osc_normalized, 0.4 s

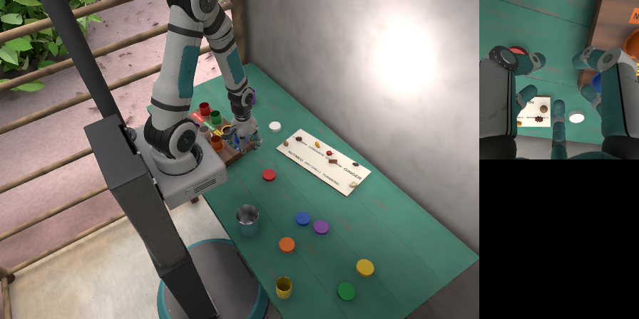R 348 116 148, 0 1 -100, 63 78 1, 63, tips 0 -40 147, 37 -12 147, 23 32 147, -24 32 146, -38 -13 146. Base. Camera -66 -694 1123, 28 59 -76, 86 -51 -9

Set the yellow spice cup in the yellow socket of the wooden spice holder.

[0.181, -0.558, -0.001, -0.002, 0.008, 0.000, 0.19, 0.000, 0.000, 0.000, 0.000, 0.000, 0.000, 0.000, 0.000, 0.000, 0.000, 0.000, 0.000, 0.000, 0.000, 0.000, 0.000, 0.000, 0.000]
